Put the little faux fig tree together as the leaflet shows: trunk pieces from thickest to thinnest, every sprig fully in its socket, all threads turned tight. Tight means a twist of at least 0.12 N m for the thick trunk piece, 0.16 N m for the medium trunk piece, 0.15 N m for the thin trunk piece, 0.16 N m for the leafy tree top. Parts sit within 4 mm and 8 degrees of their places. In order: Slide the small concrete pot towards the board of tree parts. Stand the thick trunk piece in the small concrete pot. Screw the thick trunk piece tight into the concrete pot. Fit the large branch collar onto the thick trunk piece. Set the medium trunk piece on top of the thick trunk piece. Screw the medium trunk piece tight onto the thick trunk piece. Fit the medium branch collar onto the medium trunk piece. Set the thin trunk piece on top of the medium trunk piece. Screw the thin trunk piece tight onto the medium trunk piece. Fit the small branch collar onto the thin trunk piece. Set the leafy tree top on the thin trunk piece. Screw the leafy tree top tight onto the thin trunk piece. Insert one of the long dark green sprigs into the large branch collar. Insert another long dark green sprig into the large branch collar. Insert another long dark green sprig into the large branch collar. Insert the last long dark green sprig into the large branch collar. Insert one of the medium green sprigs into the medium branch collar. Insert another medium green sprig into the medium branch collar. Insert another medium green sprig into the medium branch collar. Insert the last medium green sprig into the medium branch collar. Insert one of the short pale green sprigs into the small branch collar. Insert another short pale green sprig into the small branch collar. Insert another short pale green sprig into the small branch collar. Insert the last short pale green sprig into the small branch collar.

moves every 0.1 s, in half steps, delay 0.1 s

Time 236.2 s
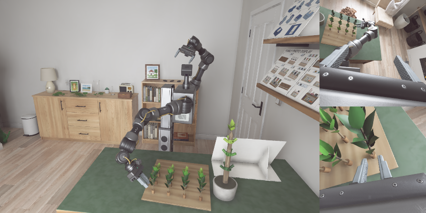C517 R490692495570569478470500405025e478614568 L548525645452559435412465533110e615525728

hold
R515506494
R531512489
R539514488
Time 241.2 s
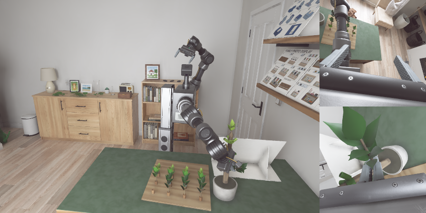C517 R602652476559572536456566439005e552597531 L547525645452559436412465533110e615525728

R500508512
R499512516
R497516521
R496518525
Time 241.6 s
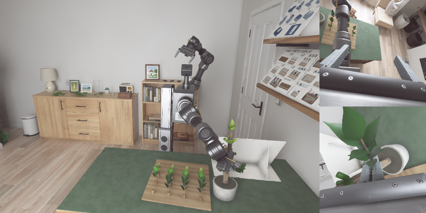C517 R602654479559572536456566439005e549595531 L547525645452559436412465533110e615525728

R498518523
R499514518
R500506510500500500500
R499502504
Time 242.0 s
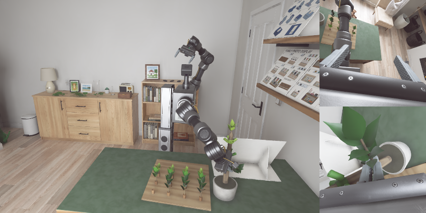C517 R602657483559572536456566439005e545592532 L547525645452559436412465533110e615525728

hold
hold
hold
R500502502502500500515
hold
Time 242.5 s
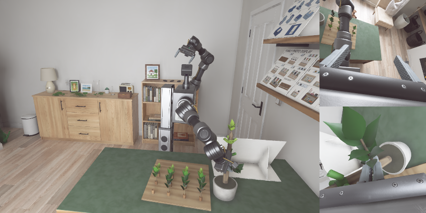C517 R602657483559572536456566439005e544592532 L547525645452559436412465533110e615525728

hold
hold
R493490497
R482476491
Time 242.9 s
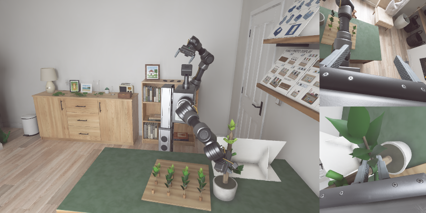C517 R602658483559572536456567440020e544592532 L547525645452559436412465533110e615525728

R467462483498500500506
R454456479496498499500
R434454482494496499500
R411460486490496500500
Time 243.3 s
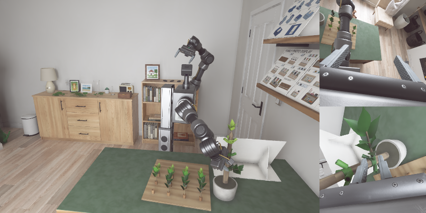C517 R594650479560572535457566438026e543591532 L548525645452559435412465533110e615525728

R394468493486496498500
R382480498484494499500e448474516
R377492503484492499500
R377502503481492497500
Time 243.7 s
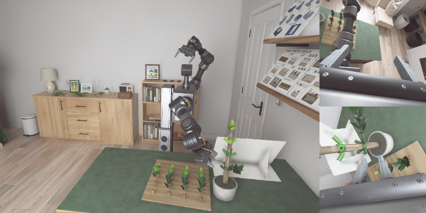C517 R572644478560575529460559430026e534585535 L547525645452559436412465533110e615525728

R375510506479492497500
R377516505479490497500
R378520507477490496500
R382526507477490496500
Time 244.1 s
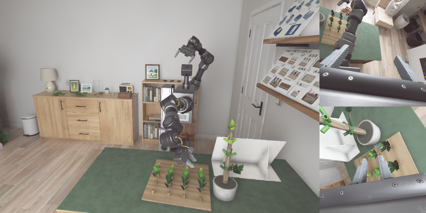C517 R547646479561576522466550420026e521584540 L547525645452559436413465533110e615525728

R382532509475488494500
R386540508473486494500
R390548509472486492500
R395558513470486491500
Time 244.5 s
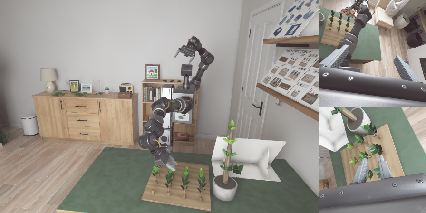C517 R523654480563576513476535410026e508589544 L547525645452559436413465533110e615525728

R406570517470486491500
R418584519470484491500
R443596523470484491500
R472606527472484490500
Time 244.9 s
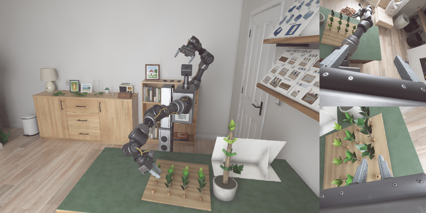C517 R505669484569573504488517402026e497603549 L547525645452559436412465533110e615525728

R504600524477488494500
R531582517483492495500
R544558511489494498500
R541538506494496499500
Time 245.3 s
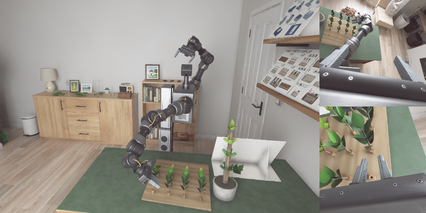C517 R507688488573569499496502400026e491614553 L547525645452559436412465533110e615525728

R529520502
hold
hold
R500498500
